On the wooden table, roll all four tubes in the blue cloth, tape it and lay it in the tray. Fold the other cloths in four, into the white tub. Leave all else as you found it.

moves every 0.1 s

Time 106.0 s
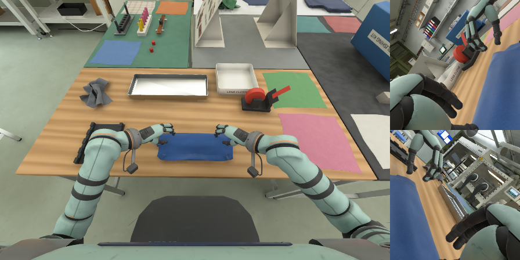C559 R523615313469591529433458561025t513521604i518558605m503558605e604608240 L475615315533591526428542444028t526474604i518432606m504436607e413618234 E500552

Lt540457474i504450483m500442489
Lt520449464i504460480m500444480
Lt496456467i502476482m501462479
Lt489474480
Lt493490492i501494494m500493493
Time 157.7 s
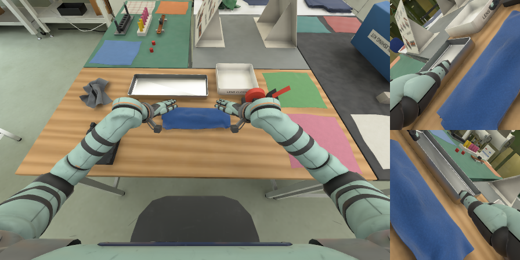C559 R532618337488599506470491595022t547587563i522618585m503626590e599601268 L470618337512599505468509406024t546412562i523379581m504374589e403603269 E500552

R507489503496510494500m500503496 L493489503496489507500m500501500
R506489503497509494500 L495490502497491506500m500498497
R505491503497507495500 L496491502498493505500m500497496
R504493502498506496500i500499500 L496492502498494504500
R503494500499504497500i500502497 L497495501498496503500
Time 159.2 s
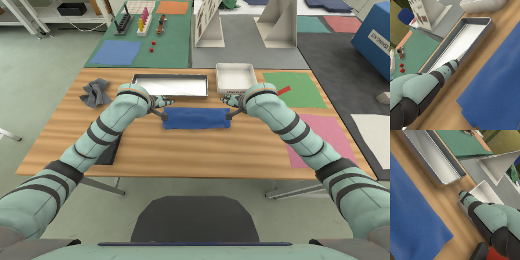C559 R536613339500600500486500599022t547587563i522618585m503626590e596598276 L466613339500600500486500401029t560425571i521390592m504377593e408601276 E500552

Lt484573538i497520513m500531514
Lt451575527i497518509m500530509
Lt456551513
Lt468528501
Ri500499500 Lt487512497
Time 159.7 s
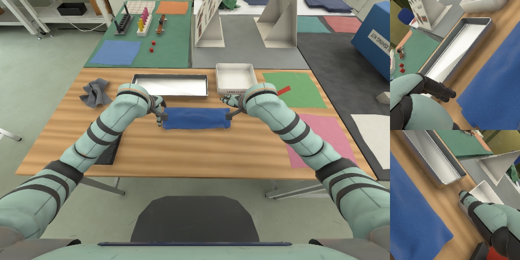C559 R536613339500600500486500599023t547587563i522618584m503626589e596598276 L466613339500600500486500401081t517507605i517414605m504410605e408601276 E500552

Ri501502497 Lt493506498
Rt509494503i500499501m500501498
Rt519473517i498491508m500494505 Lt499501500
Rt512447532i497482514m500482512
Rt484427538i496475515m500470513
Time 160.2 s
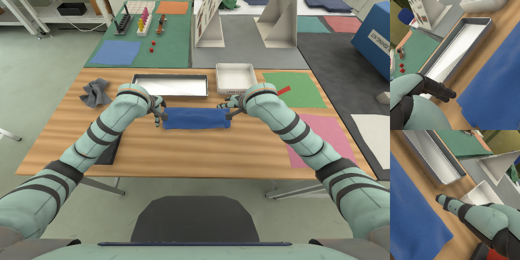C559 R536613339500600500486500599042t564555584i520604596m503614600e596598276 L466613339500600500486500401081t513511603i517415605m504410605e408601276 E500552

Rt452425527i498481510m500471509
Rt457449512
Rt468472501
Rt487488497
Rt493495498m500499500
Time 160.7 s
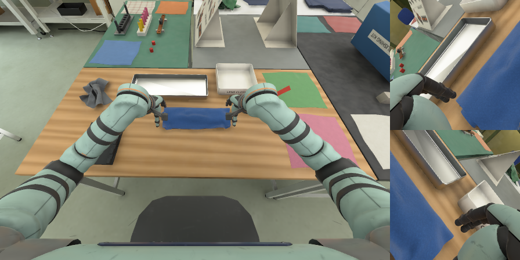C559 R536613339500600500486500599081t515491604i518589604m504590605e596598276 L466613339500600500486500401081t513511603i517415605m504410605e408601276 E500552

Rt497503500i500493501m500497500 Lt500497501i501501500m499504500
Rt498510501i500487501m500491500 L500499500500499500500t500492501i501506500m499509500
R499500500501501500500t499513501i500484501m500488500 L501500500501498500500t500489501i500509499m500513500
R498502502503503501500t500510501i500486501m500488500 L502502502503498500500t500488500i500507499m500513500
R497503503504504501500t500508500i500486500m500488500 L502504503504497500500t500488500i500508499m500513500
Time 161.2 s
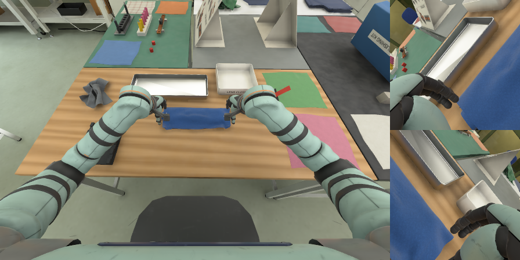C559 R536614340500600503489497599059t513503607i518571605m504577605e595598275 L467615340500600503489503401061t513498604i518424605m503425605e409602276 E500552

R496504504504504500500i500488500m500488500 L502504504504496500500t500488500i500511500m500512500
R496505505505504500500t500502498i500489500m500488500 L503505505505495499500t500487500i500512500m500512500
R497506506506505500500t500506499i500495500m500488500 L503506506506495499500t500488500i500512500m500511500
R496507505505505500500t500511500i500497500m500495500 L503506505505495500500t500498500i500501500m500501500
R497507504504504500500t500512500m500495500 L502507504504496500500t500490499i500507499m500503500
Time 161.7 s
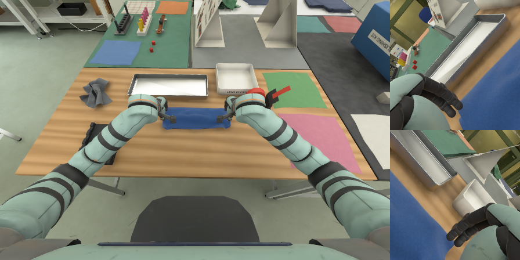C559 R534618344500599511498489599036t513512605i518560605m504562605e592601274 L468618344500599511498511401035t513485605i518437605m503438605e411604275 E500552

R498507503503503501500t500502500i500497500m500499500 L502508503503497500500t500498500i500503500m500503500
R499508501502502500500t501508499i499492499m500494499 L501508501502498500500t500496500
R499507500t500503500i499500500m500498500 L501507499t500494499i500504500
R499506499t500507499i500497499m500498499 L500506499t501483496i500511498m500505499
R500504499t501515497i500494498m500495499 L500504499t499500500i500499500m500500501
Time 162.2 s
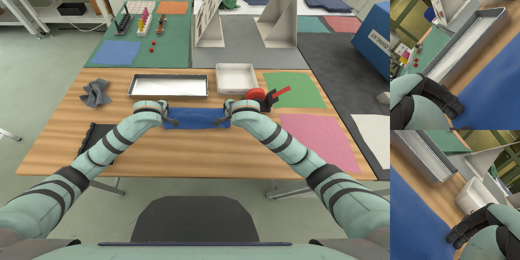C559 R533623345501599514500486599023t513521604i517555605m504558605e591603273 L469623345500599514500514401014t513472603i518447604m503443605e411605273 E500552

R500502499t500501500i500503500m500501500 L500502499t500505501i500497500m500499500
R500501499t500497501i500505501 L500501499i500494501
Rm500503501 Lm500499500
hold
hold
R500499499 L500499499
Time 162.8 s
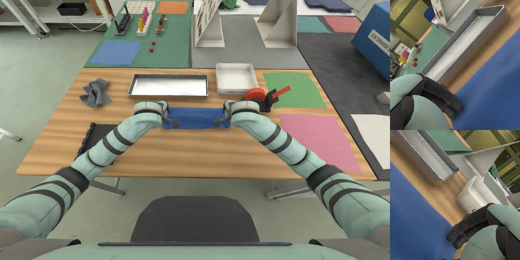C559 R533624345500599514500486599026t513520605i518559605m504559605e591603272 L469624345500599514500514401026t513480604i518442605m503441605e411605273 E500552

R500501499 L500500499
R500503499 L500503499
R500504499 L501504499
R500504499 L501504499
R500503499 L501504499
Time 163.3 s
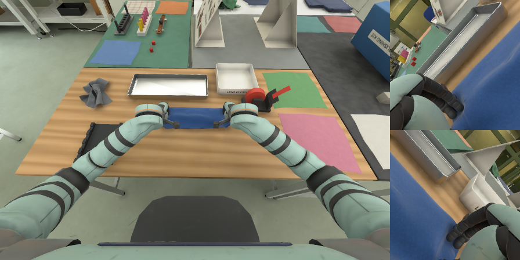C559 R533626345500599514500486599026t513520605i518559605m504559605e591604272 L469626345500599514500514401026t513480604i518442605m503441605e411606272 E500552

R500502499
L500501499
R500500499
hold
Rt499498500
R500500500
Rt499502500i500497500m500497500 Lt500498500i500503500m500503500
Rt500504500i500495500m500495500 L500501500t500496500i500505500m500505500
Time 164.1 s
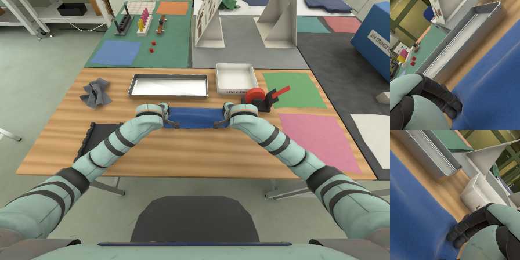C559 R533627345500599514500486599025t513521604i518558605m504558605e591604272 L469627345500599514500514401025t513479604i518442605m503442605e412606272 E500552

L500501500500500500500i500505500m500505500
R500500501499500500500t500503500i500495500m500495500 L500501501499500500500t500496500i500505500m500505500
Rt500503500i500495500m500495500 Li500505500m500505500
R500499501499500500500i500495500m500495500 L500500501499500500500t500497501i500506500m500505500
R500499501498500500500t500503500i500495500m500495500 L500500501498500500500i500506500m500505500
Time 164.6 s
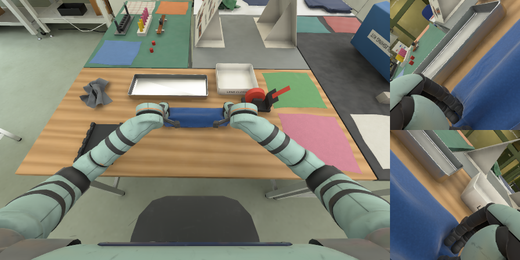C559 R533627345500599512500488599012t513526604i517551605m504551605e591604272 L469627346500599512500512401012t512474604i518449606m503450605e412606273 E500552

R500499502t500503500i500494500m500495500 L499500502498500500500t500496501i500506500m500505500
R500499502499500500500t500504500i500494500m500495500 Lt500494500i500507500m500505500
R500499501499500500500i500494500m500495500 L500500500499500500500t500493500i500507499m500506500
R500499500499500500500t500504500i500494499m500495500 L500500500t500493499i500508498m500506500
Rt500504500i500494498m500494499 L500500500499500500500t500492499i500508497m500506499
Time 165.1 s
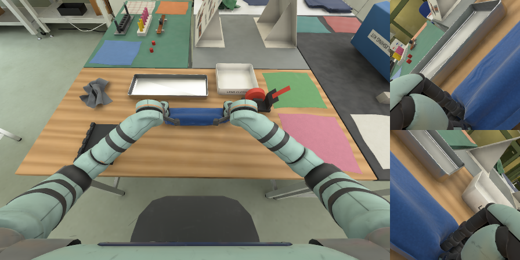C559 R533627346500600509500491600002t513529604i518543606m504544606e590603274 L469627346500600509500509400002t512470606i518455606m503456606e413605274 E500552

Rt500505500m500494499 Lt501492497i499506498m500503498
Rt500506500 Lt502481493i498512495m501506496
Rt501511496i499493497m500497498 Lt503471487i497517492m501509494
Rt502522491i498487494m501493496 Lt504469485i498520490m501510494
Rt504529485i497481490m501490494 Lm501509495
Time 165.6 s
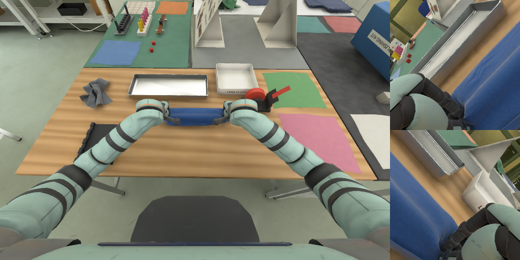C559 R533627346500600509500491600000t513531605i518540605m504540605e590603274 L469627346500600509500509400000t512468605i518457606m503459604e413605274 E500552

Ri497482491 L499500500
hold
Rt504527487
R500498500 L499499499
R500497499t504528487 L499498499
